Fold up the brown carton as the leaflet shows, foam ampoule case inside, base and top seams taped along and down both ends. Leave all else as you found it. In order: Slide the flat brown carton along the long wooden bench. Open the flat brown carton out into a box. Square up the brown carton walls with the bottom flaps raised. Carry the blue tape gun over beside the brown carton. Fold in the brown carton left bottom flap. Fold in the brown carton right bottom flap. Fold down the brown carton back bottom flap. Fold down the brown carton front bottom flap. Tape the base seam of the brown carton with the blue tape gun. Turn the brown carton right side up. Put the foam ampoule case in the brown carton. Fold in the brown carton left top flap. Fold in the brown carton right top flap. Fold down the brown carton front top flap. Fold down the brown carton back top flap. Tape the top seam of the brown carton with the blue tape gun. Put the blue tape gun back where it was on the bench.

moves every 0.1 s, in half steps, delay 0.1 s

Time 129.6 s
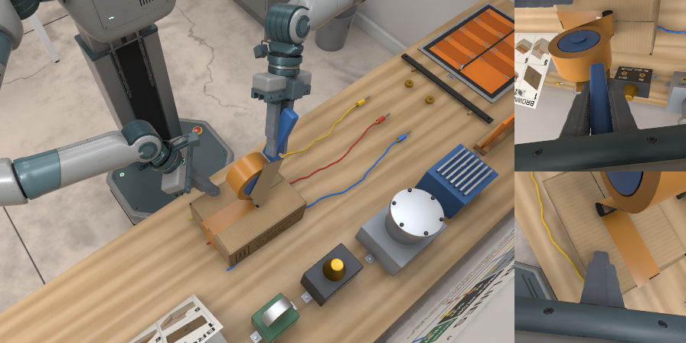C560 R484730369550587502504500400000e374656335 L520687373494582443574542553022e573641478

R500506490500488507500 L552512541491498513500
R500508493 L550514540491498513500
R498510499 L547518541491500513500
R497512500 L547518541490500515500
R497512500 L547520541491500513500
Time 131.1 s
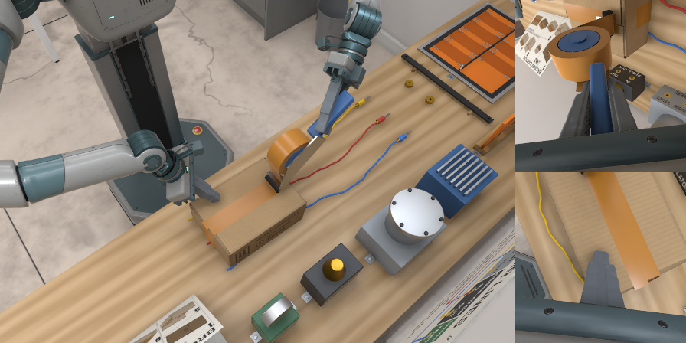C560 R484735368547588504510500401000e375655335 L549698394467557424551578537022e576655529

L546528535491498513500
L546526535491498513500
L543522533493498510500
L541514529495498507500
L534508524498500503500e496502512
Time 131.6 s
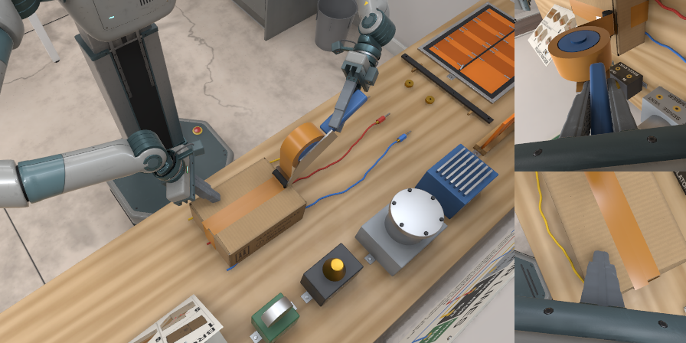C560 R484735368547588504510500401000e375654335 L558702401462546420541586530022e573661538

L528506520500500500500
L520512514
L510518510
L499516502
L489514495
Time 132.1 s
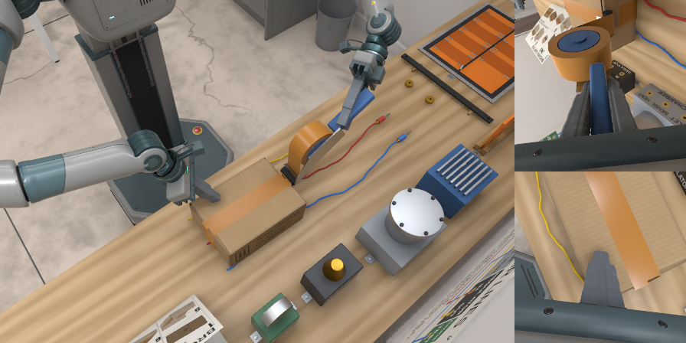C560 R484735368547588504510500401000e376654335 L563706404462546420541586530022e572661541

L485514490496500502500
L485518490
L486524492
R499510502 L487528494495500507500
L489530495
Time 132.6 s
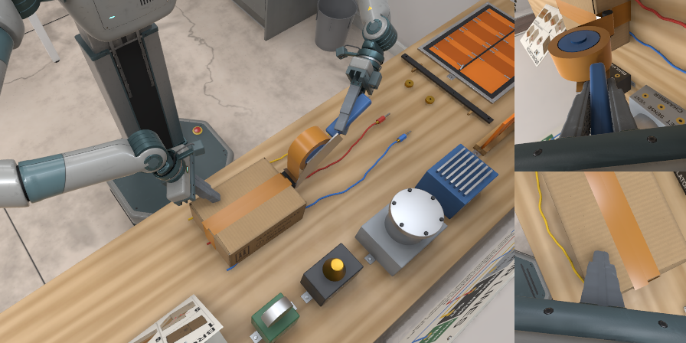C560 R484735368546588504510499401000e376654335 L562711403463547420543585531022e572663540

L487528494497500508500
L478508487503502500500e500516483
L465488477510502490500e508494474
L457470470513502482500
L453460467514502480500
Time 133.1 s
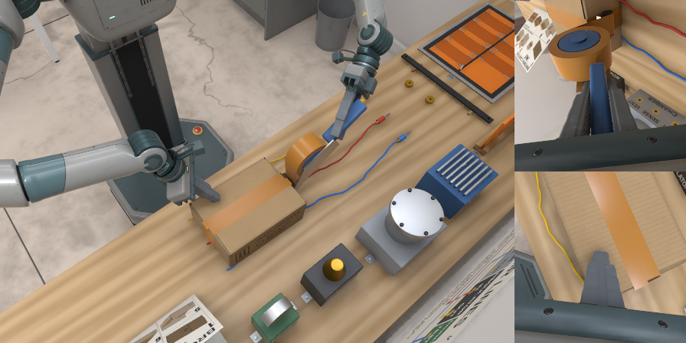C560 R484735368546588504510499401000e375654335 L560714402466554423547581535022e572664538

L451458468514502480500
L451458468514502480500
L451458468514502480500
L455460471513500482500
L465468477508502489500
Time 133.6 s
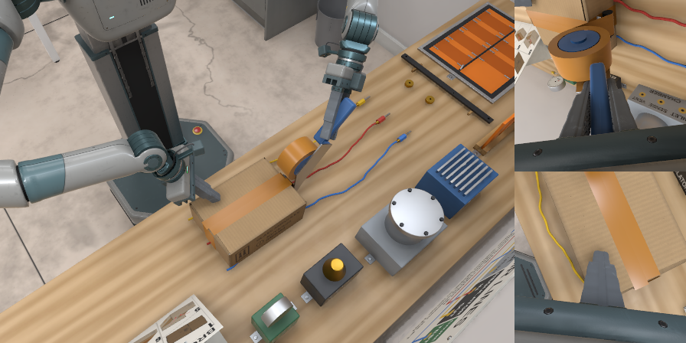C560 R484735368547588504510500401000e375654335 L553708396479570432562563546022e576656528

L476478486501502498500
hold
hold
hold
hold
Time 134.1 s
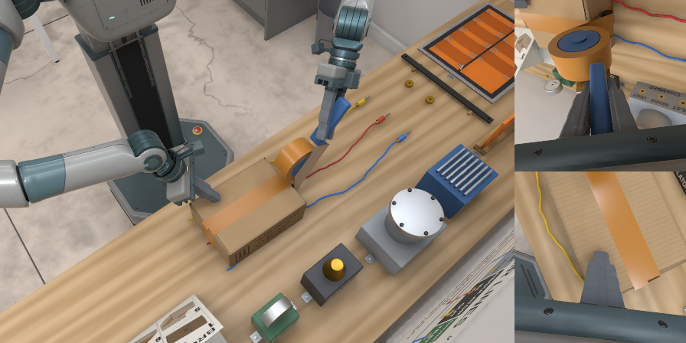C560 R484735368547588504510500401000e375654335 L550705395484574435566557549022e577654522

L478488489499502502500
L468484483503502495500
L463480476507502490500
L461480475507502490500
L469486481503502495500
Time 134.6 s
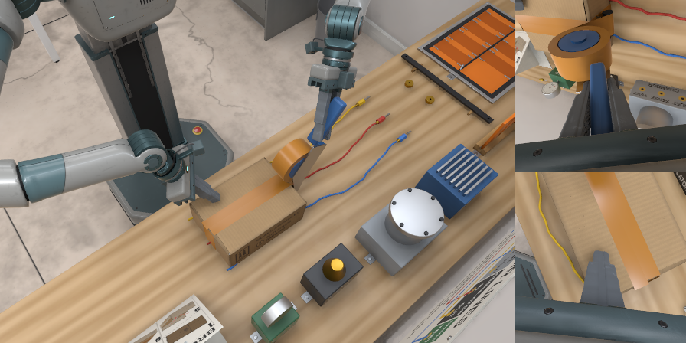C560 R484735368547588504510499401000e375654335 L548703393489579439569550552022e578653517

L478490487
hold
hold
hold
L501496506492502511500
L514498515
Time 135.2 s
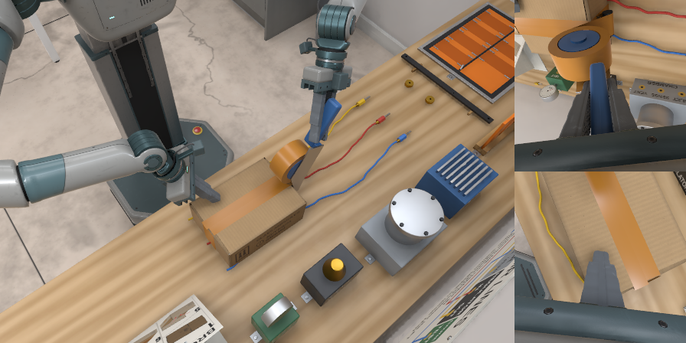C560 R484735368547588504510499401000e375654335 L546702392493581442572545554022e578652511

L529498525491502513500
L535498530492502511500
L530500524
hold
hold
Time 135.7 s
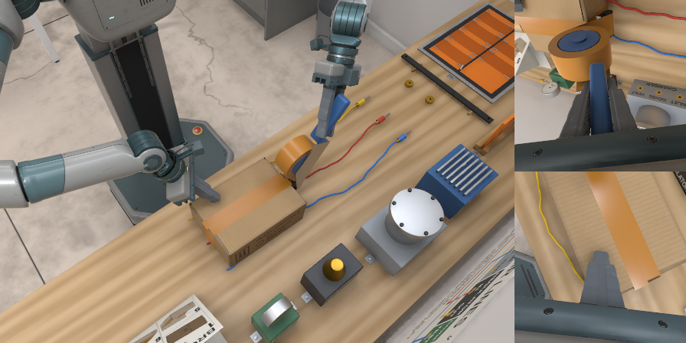C560 R484735368547588504510500401000e375654335 L551703395487578438569552550022e578653520

L499496502
hold
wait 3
L496496499
hold
hold
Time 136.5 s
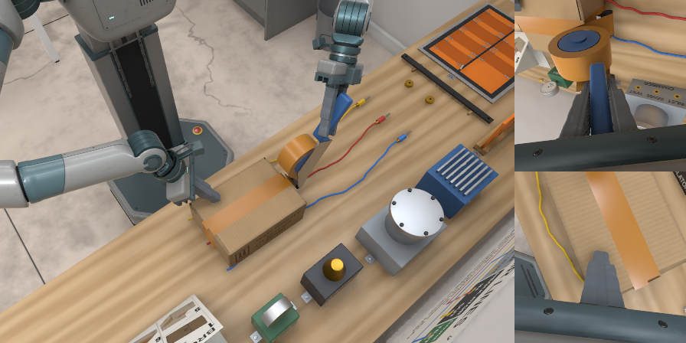C560 R484735368547588504510500401000e375654335 L552703396487578438569552550022e577653521

hold
hold
R493480500 L519490518494498513500e498492530
R484452498500498500510 L541484536490496525500
R472428498500498500508 L554480548491488537500
R461420500499500502518 L550480550498480548500
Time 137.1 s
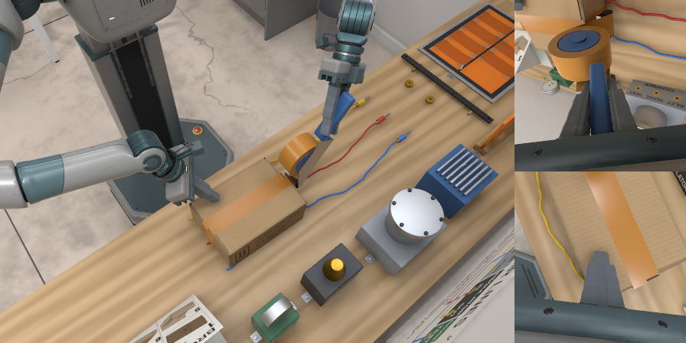C560 R483733367546588505510500401000e375653334 L554703398483576437566556550022e577652525

R450430499499500504500 L536484543510472556500
R442442496499500504508 L519490535521468564500
R440454492501500506500 L502494536529464570500
R443462494501500506505e454466502 L487494540533462575500
R448466498e459466503 L471492551535460576500
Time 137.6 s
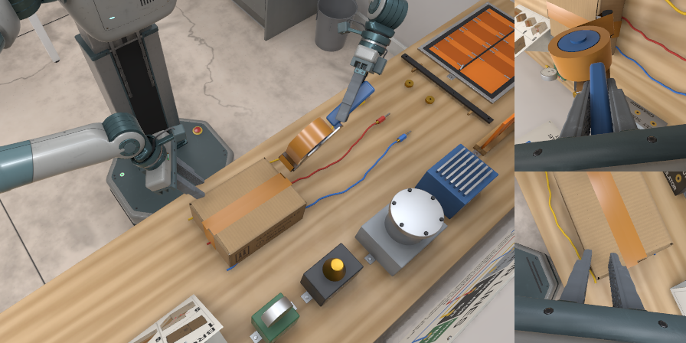C560 R474719367545589504511499401026e365645334 L561701406466571438531571564022e576651533

R452470498499500504506e463472503 L460492560535460576500
R457474499 L451492566536460577500
R461476497499500504506 L448492566536462577500
R462478498 L448492566536462577500
R462476498500500503506 L449498565536464574500
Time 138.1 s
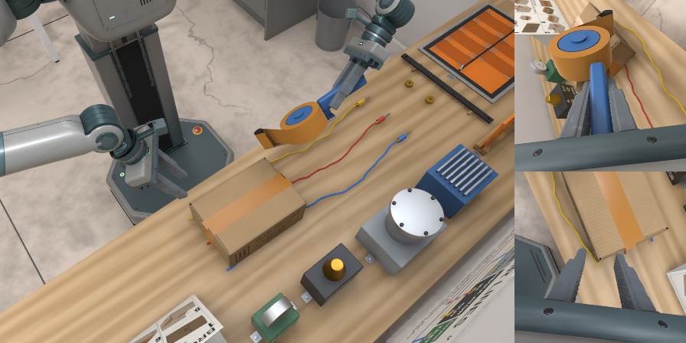C560 R465714366542590504510500401043e357639335 L554700418447562443475553581022e575651540

R461476497500500503500 L451516559530466568500
R461474497499500504506 L455540554526470560500
R458474497 L463580542521478547500
R458474497499500504507 L470616533515484535500e492542501
R457474494 L476646524510490524500
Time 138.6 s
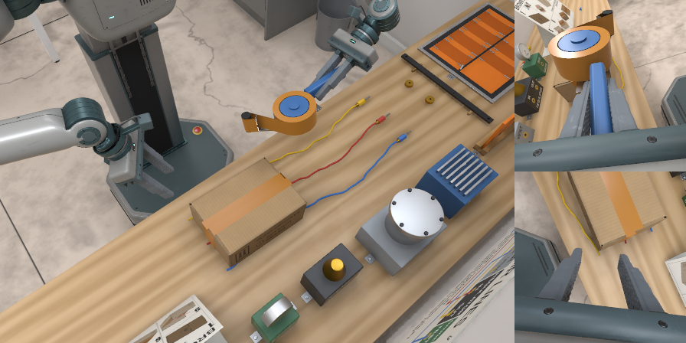C560 R457709365540591504510500401055e350636336 L545705429435548441440516579022e571653550

R456474496499498504507 L476664520507492517500
R458474497 L480668518505494513500
R460476498500500503500 L480664515505494511500
R468480497500500503500 L484646513504496508500
R476486500 L489626509503496507500e484570464
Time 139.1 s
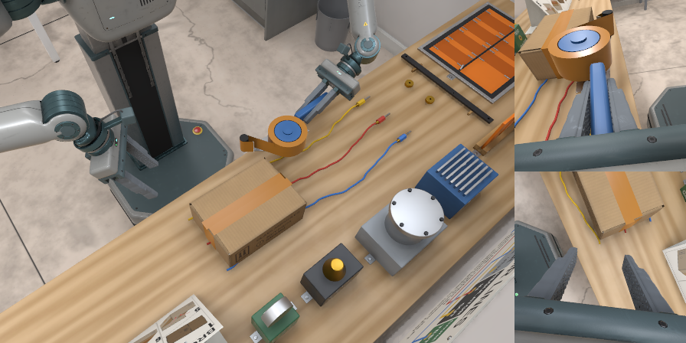C560 R449704364538592504511499401069e342634339 L541737433433543440434503575022e569667546

L493598507
L495572504
L496542502
hold
hold
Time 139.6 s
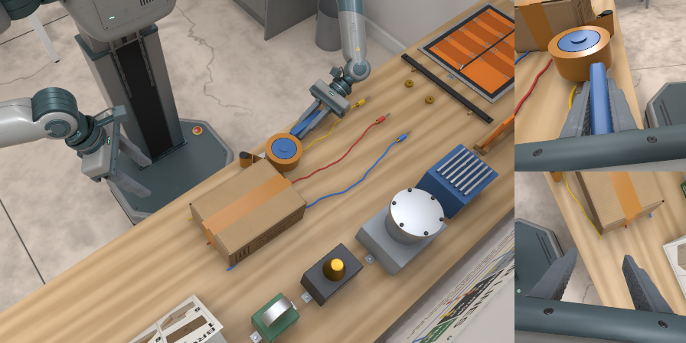C560 R447702364537593504511500401069e339633340 L540758434432542440433499574022e567677540

hold
R497498500
hold
L497498500500500500528
hold
